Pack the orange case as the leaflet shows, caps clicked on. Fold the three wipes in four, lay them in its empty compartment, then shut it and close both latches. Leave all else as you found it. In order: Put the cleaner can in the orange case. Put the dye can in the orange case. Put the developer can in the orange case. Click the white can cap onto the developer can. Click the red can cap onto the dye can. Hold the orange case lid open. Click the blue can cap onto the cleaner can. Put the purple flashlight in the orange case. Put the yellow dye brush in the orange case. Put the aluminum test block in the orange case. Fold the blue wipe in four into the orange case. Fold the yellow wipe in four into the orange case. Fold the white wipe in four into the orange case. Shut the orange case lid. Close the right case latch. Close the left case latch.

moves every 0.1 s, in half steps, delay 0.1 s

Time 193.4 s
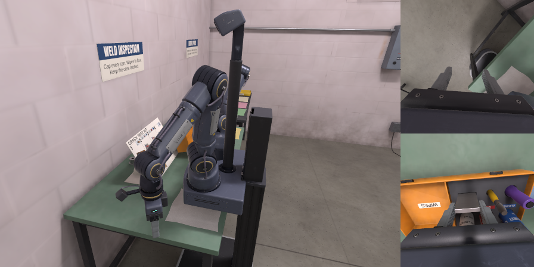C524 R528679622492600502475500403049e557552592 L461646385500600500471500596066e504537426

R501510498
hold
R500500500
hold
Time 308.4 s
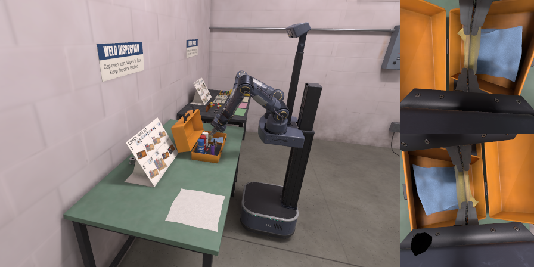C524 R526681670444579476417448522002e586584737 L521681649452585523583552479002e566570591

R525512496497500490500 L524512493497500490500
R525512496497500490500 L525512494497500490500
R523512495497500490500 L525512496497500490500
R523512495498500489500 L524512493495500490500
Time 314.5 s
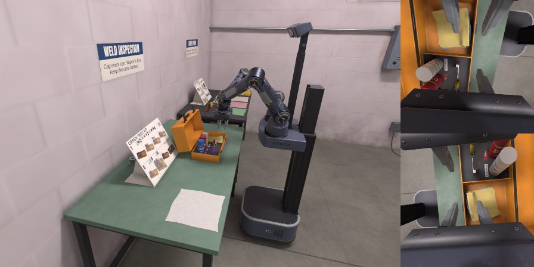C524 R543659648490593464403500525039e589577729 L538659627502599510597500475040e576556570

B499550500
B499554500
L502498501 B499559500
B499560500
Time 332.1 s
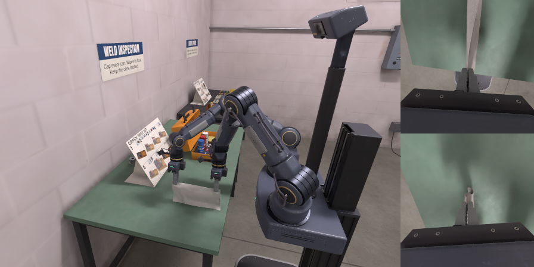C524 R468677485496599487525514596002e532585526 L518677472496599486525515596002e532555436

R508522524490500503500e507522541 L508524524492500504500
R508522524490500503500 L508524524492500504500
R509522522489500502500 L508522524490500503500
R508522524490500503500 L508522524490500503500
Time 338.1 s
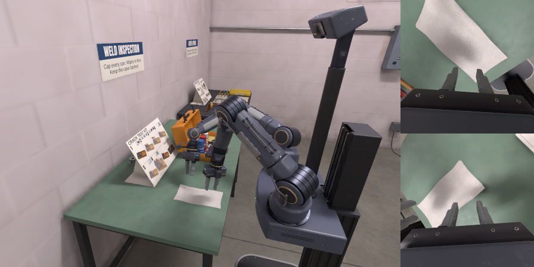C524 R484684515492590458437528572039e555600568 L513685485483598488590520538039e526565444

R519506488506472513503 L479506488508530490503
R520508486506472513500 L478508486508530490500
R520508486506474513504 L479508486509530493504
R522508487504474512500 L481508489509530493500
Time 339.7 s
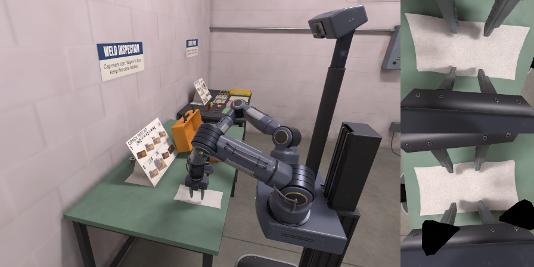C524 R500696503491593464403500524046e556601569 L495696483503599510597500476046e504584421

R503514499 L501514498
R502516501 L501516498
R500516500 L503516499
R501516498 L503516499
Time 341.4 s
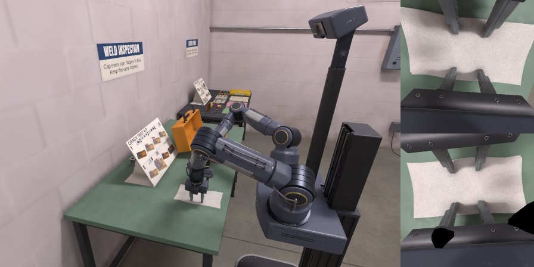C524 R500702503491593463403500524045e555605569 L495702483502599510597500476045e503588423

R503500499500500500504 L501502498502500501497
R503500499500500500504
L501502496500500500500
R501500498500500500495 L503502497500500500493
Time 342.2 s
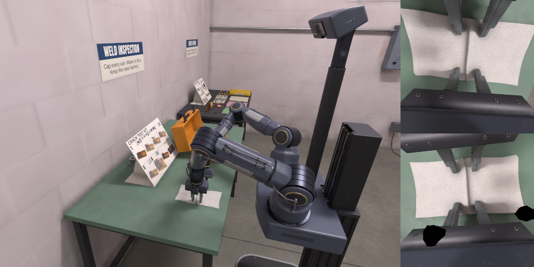C524 R500702503491593463403500524033e555605569 L495702483502599511597500476031e503587423

hold
hold
hold
R500500500502500501495 L503502499500500500495
hold
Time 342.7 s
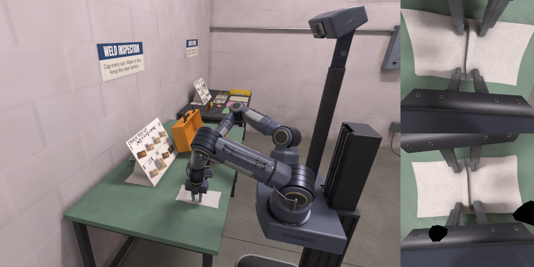C524 R500702503491593463403500524022e555605569 L495702483502599511597500476021e503588423

R501500498
hold
R503500499500500500494 L501502496500500500494
hold
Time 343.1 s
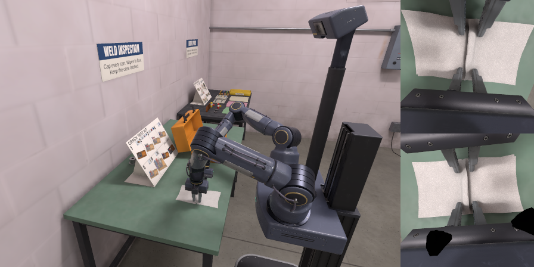C524 R500702503491593464403500524016e555605568 L495702483502599510597500476015e503588423

hold
hold
R501500498500500500494 L501502496500500500495
hold
hold
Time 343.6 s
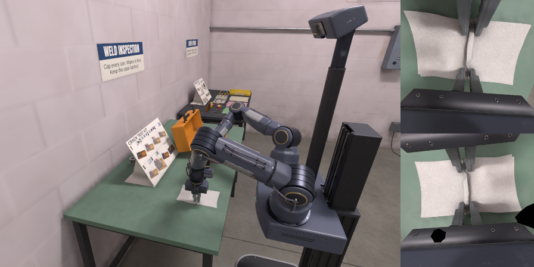C524 R500702503491593463403500524011e555605569 L495702483502599511597500476010e503588423

R501500498500500500497 L503504499500500500497
R501500498500500500497
L501502496500500500504
R502500501500500500497 L501502496500500500497
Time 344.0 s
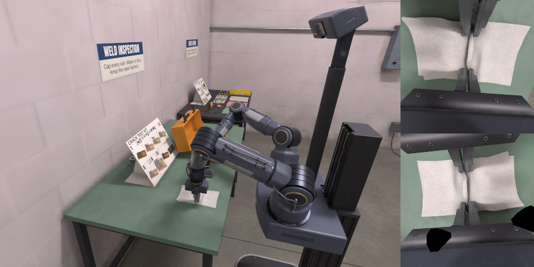C524 R500702503491593463403500524006e555605569 L495702483502599511597500476004e503588423

hold
hold
R501500498502500501504 L501502496500500500504
R501500498502500501504 L501502496500500500504
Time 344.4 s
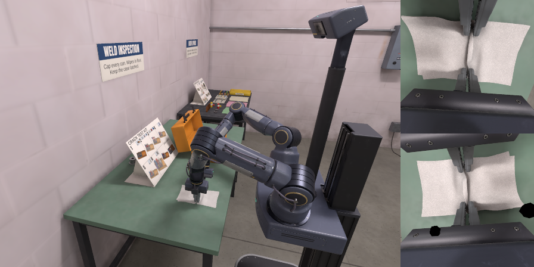C524 R500702503491593463403500524005e555605569 L495702483502599511597500476003e503588423

R501500498500500500504
hold
hold
hold
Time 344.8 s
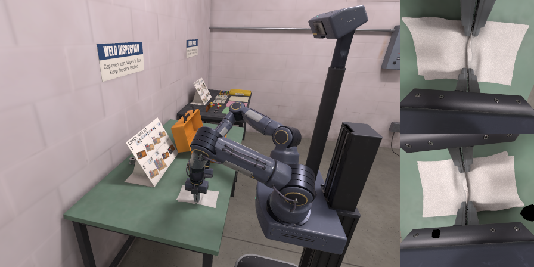C524 R500702503491593463403500524002e555605569 L495702483502599511597500476003e503588423

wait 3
R503494499 L503496497
R503488499 L503490497
R501482498 L503484499
R501480498e507494505 L501482498
R501478498e507496505 L501478498
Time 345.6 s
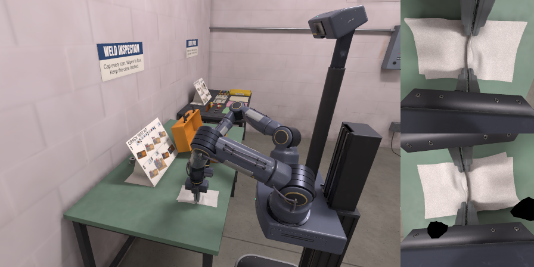C524 R500700503491593463403500524002e555604569 L495701483502599511597500476003e504586422

R503476499 L501476498
R503472499 L501472498
R500466500 L503466499
R501464498 L503462499
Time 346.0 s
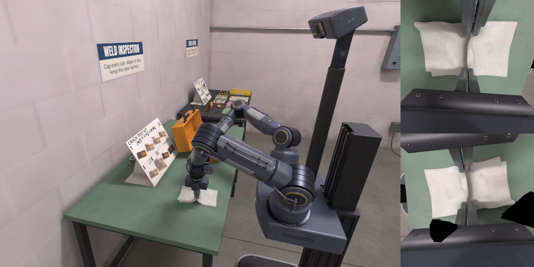C524 R500695503491593463403500524002e557601569 L495696483502599511597500476003e505583421

R503462499 L503462499e503486484
R501458498 L501460498
R501456498 L501458498
R503458499 L501458498
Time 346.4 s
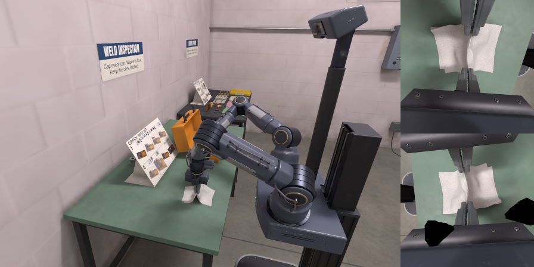C524 R500687503491593463403500524002e559596569 L495688483502599511597500476003e506579418

R503458499 L503458499
R503458499 L503458499
R501458498 L501458498
R501458498e510486501 L501458498
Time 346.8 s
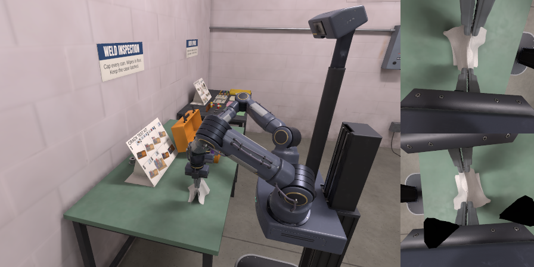C524 R500679503491593463403500524002e561590569 L495680483502599511597500476003e509574415

R501458498 L501458498
R505460498502500507500 L504456495500500506500
R508458496504500514500 L506452494504500514500
R508456494505500515500 L509452493505500517500
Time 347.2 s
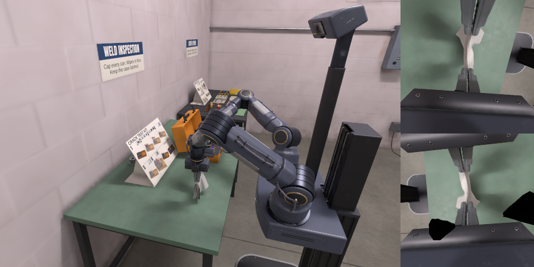C524 R500669503489593464403498524002e564585569 L495669483501599511597502476003e512568412

R506452494505500515500 L507452492503500516500
R506454494505500517500 L506454494503502516500
R508454494503500516500 L506456494504502514500
R508454494503502516500e532468494 L506454494505500517500
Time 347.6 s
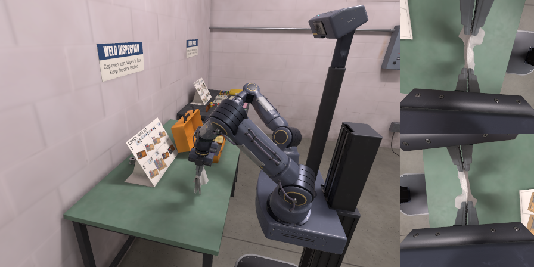C524 R502659502478592467404486524002e571576568 L497659482489598514596514476003e519559409

R506454494505502517500e531468492 L508454494505500517500
R508454494505500517500 L506454494505500517500
R508454494505500515500 L506454494503500516500
R506454494505500517500 L506454494503500516500
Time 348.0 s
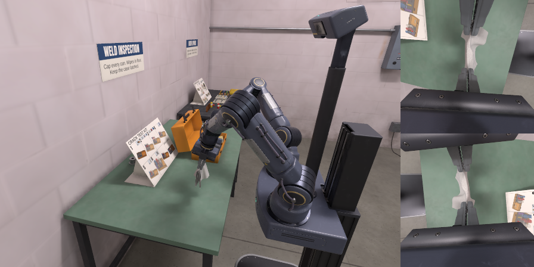C524 R503649501467589470407473524002e578568566 L498649481477596517593527476003e528551406

R507452492505500517500 L507454492505500517500
R507454492503500516500 L507454492505502517500
R506458494504500514500 L506456494504502514500
R506472496503500510500 L505472498503500510500
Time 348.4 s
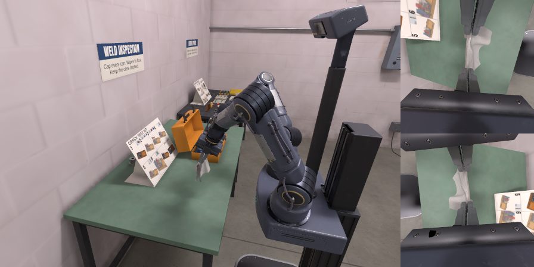C524 R504640500457586472410463523002e587560562 L499640480467592520590537477003e536545402

hold
L501500498
hold
hold
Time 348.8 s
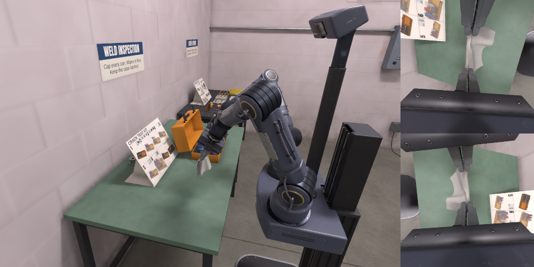C524 R505636499453584473412458523002e590557560 L499636479462590521588543477003e539544401

hold
R502498501
hold
hold
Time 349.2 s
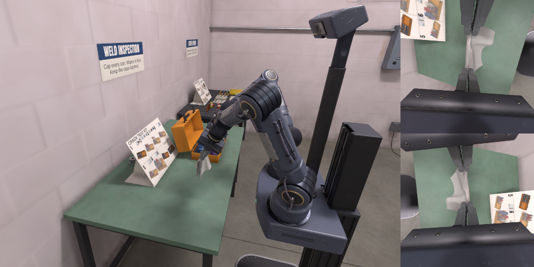C524 R505636499453584473412458523002e590557560 L500636479462590521588543477003e539544401

R503498499
hold
hold
hold
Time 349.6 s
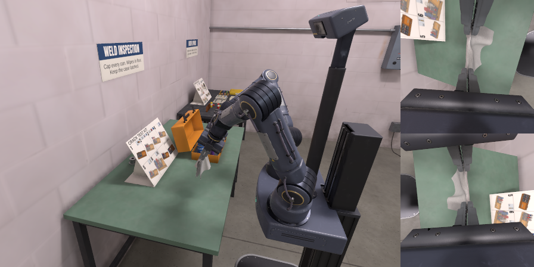C524 R505635499453584473412458523002e590557560 L500636479462590521588543477003e539544401

hold
hold
hold
hold
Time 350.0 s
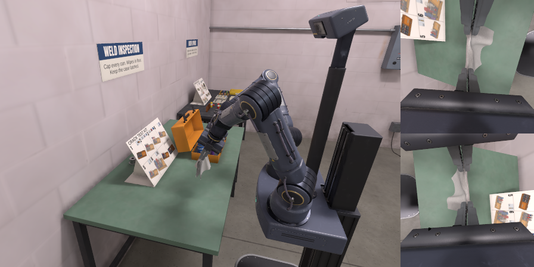C524 R505635499453584473412458523002e590557560 L500636479462590521588543477003e539544401

hold
hold
hold
B500497500
B501491500
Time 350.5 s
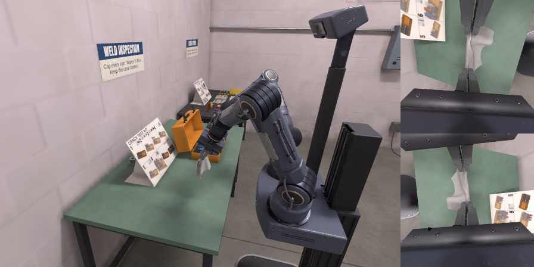C524 R505635499453584473412458523002e590557560 L500636479462590521588543477003e539544401

B502484500
B503478500
B504472500
B505466500
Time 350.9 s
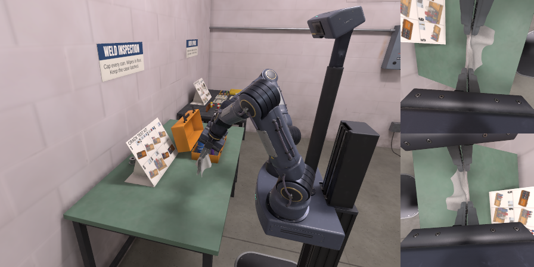C524 R506635504453584474412458523002e591557567 L500636484462590521588543477003e540544407

B506459500
B506454500
B507449500
B508445500
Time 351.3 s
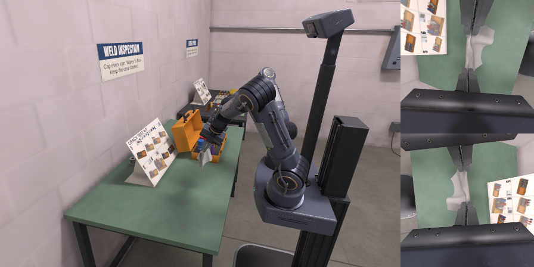C524 R508635522453584474412458523002e593557584 L502636502462590521588543477003e542544424

B508443500
B508438500
B509435500
B509432500
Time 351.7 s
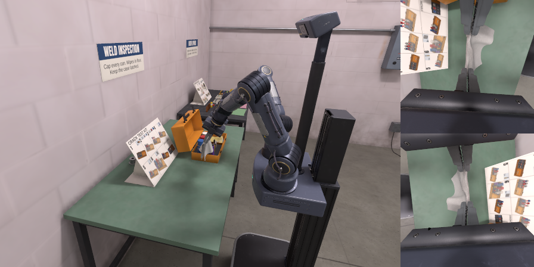C524 R511635548453584473412458523002e596557609 L506636528462590521588543477003e545544450

B510431500
B510429500
B510429499
B510428499
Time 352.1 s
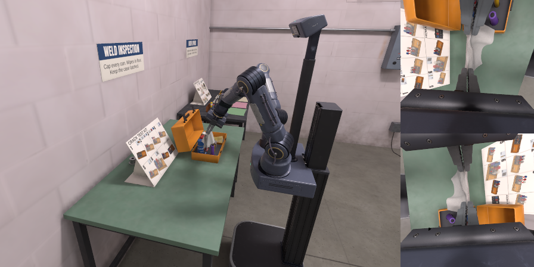C524 R515636579453584473412458523002e599557640 L509636559462590521588543477003e548544480

B510429500
B509430500
B509432500
B509433500
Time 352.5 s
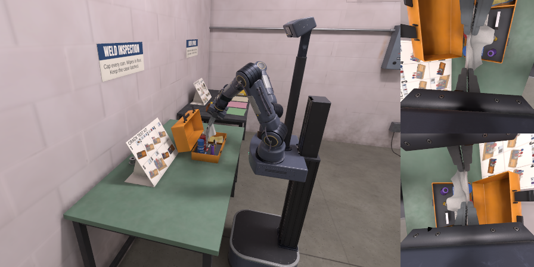C524 R519636611453584473412458523002e604557671 L513636590462590521588543477003e552544512

B509436500
B509438500
B508443500
L501498496 B507448500
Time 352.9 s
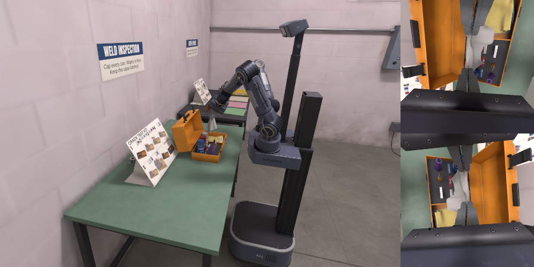C524 R522636639453584473412458523002e607557700 L517636619462590521588543477003e556544540

B506452500
B506458500
B505462500
B504468500
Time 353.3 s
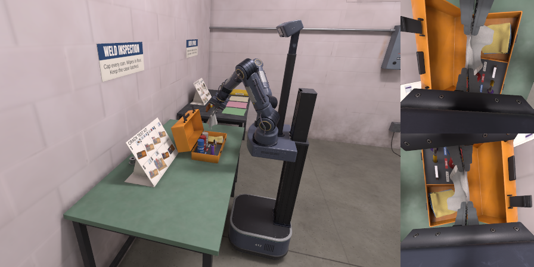C524 R525635660453584473412458523002e610557721 L520636640462590521588543477003e559544562

B503475500
B503481500
B502487500
B501493500
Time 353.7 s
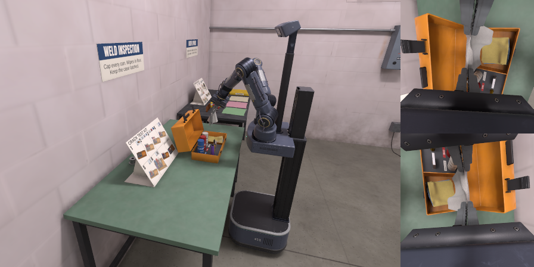C524 R527635671453584473412458523002e611557733 L521636651462590521588543477003e560544573

hold
hold
hold
hold
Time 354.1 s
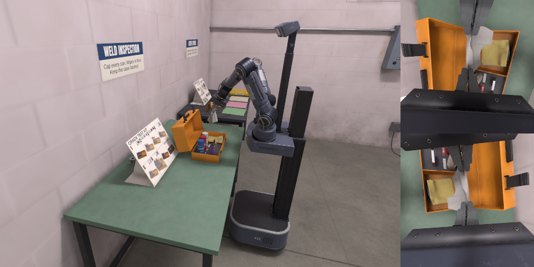C524 R527635673453584473412458523002e612557734 L521636653462590521588543477003e560544575

hold
hold
hold
hold
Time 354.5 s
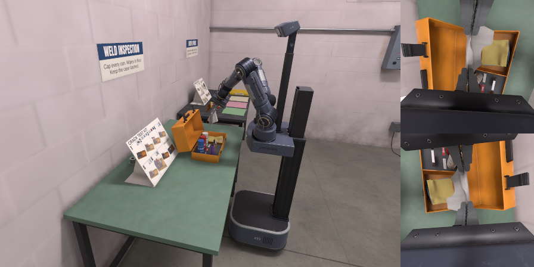C524 R527635674453584473412458523002e612557734 L521636654462590521588543477003e560544575

hold
hold
hold
R479514499503500510500 L482512498503500510500
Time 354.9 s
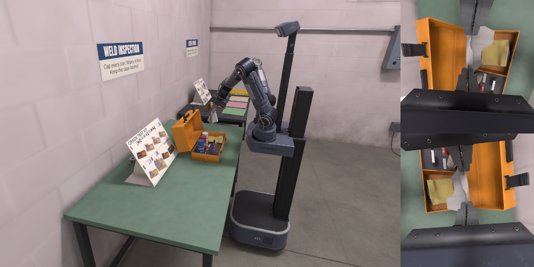C524 R527635674453584473412458523002e612557734 L521636654462590521588543477003e560544575

R458528500506502519500 L459526496504500518500
R450534497507502524500 L450534497505500523500
R452532498507500524500e452504485 L450534497507498524500
R456532499505500521500 L455532497507500522500
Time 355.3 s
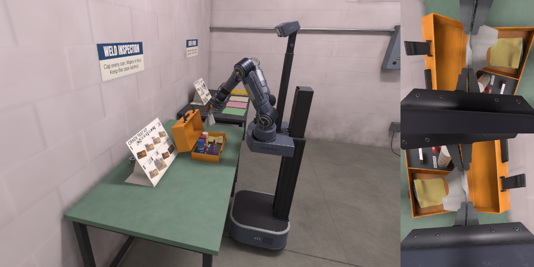C524 R519641674444579476418448522002e605557731 L514641653452585523582552478003e559545579

R457530502506500519500 L458530500506500519500
R461528503505500517500 L463528502505500517500
R466526505504500514500 L467524503504500514500
R468524506504500514500 L469524504502500511500
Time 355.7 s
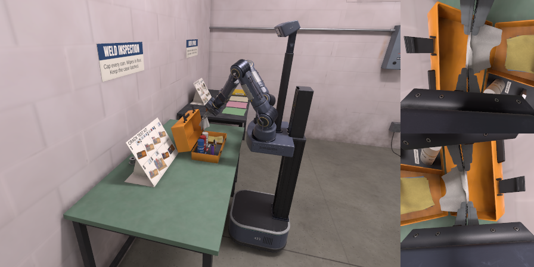C524 R510648674433571479425436519002e595563733 L504648653441576526574564481003e554547585

R470522506502502511500 L470524506502500511500
R472522507503502510500 L472522507503500510500
R475522506503500510500 L473522505503500510500
R476520507504500508500 L475522504503500510500
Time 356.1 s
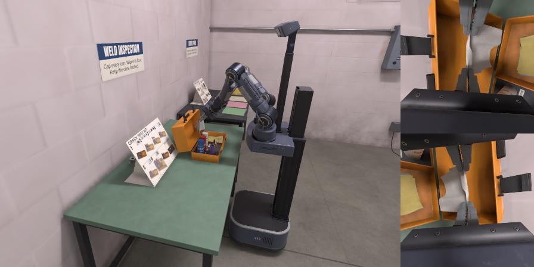C524 R503653675427566480431430518002e588575738 L497653655435571528569570482003e548552589

R479520505502500507500 L479522505502500507500
R484522503502500505500 L483520505502500505500
R488520504501500504500 L487518502
R491518501 L492518499
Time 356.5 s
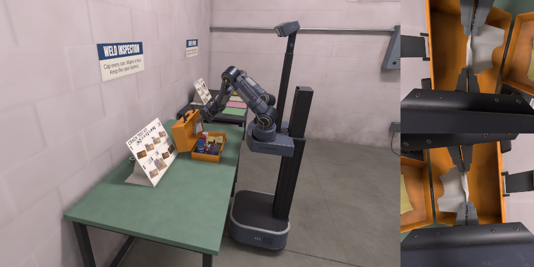C524 R498658676425563481434427517002e585583741 L493658656432567529566574483003e543558591

R494516500 L494518500
R498516499 L498516499
R503516499501500498500 L503516497
R511516498 L512514496499498497500
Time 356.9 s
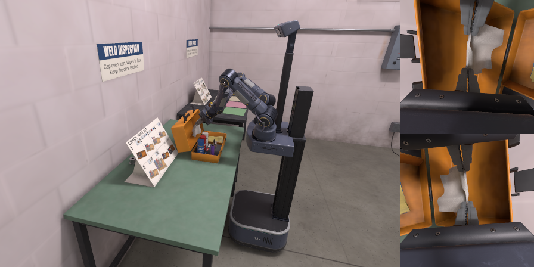C524 R496662677424562481435426517002e583589742 L491663657431567529565574483003e540561592

R519514494499500496500 L519514494
R526512492 L526514492498500495500
R531512492499500496500 L529514489
R531514490498500493500 L531512490499500496500
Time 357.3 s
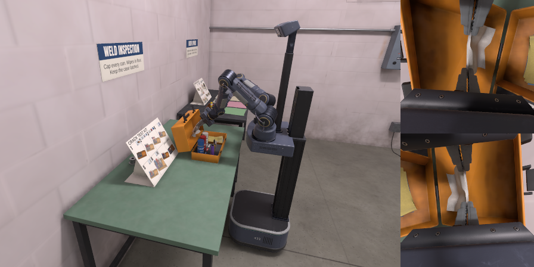C524 R499666676425564481433427517002e583590743 L494666656433569528567572483003e539563593

R531514492498500493500 L531512490498500493500
R531514492500500494500 L531514490498500493500
R533514491498500493500 L531514490498500495500
R531514490498500493500 L529514489498500495500
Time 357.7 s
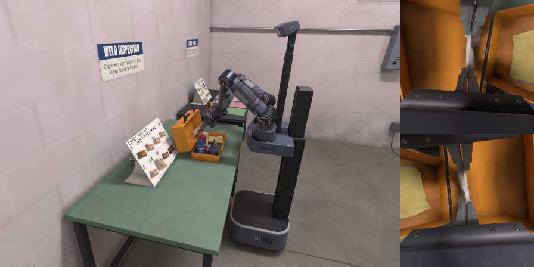C524 R506669674429567480430431518002e584591744 L501669654436572528570569482003e539563593

R531514492498500493500 L531514492498500493500
R529514491498500493500 L529514491499500491500
R529516491498500493500 L531516490499500491500
R531516492498500493500 L529516489498500493500
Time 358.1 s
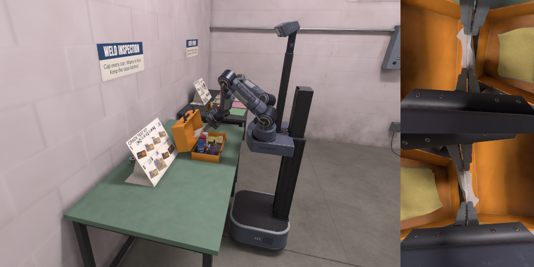C524 R512673673432571479426435519002e584592744 L507673653440576527574565481003e538563593

R531514492498500493500 L529516491496500492500
R531514492499500491500 L529516491496500492500
R531516492499500491500 L531516490498500493500
R529516491498500493500 L531514490499500491500
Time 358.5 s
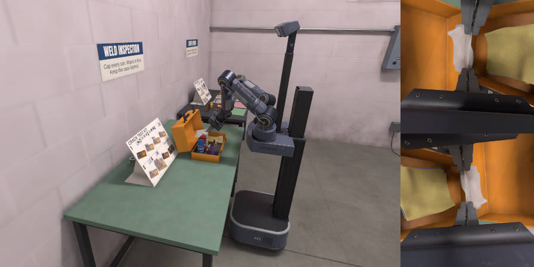C524 R519676671437574478423440520002e584593745 L513676651445579525577560480003e538564594

R529516491497500490500 L529514491497500490500
R529514491497500490500 L529516491497500490500
R529514491497500490500 L529516491497500490500
R529514491498500489500 L527514490498500489500
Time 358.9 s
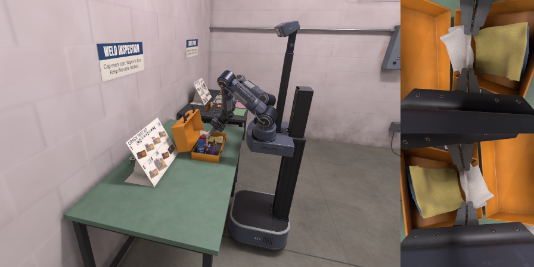C524 R524680670442578476419445521002e584593745 L519680649450583524581555479003e537565595

R526514492498500489500 L527512490496500488500
R526514492498500489500 L527514490496500488500
R526512492498500489500 L526514492498500489500
R524510493498500489500 L524512492498500489500
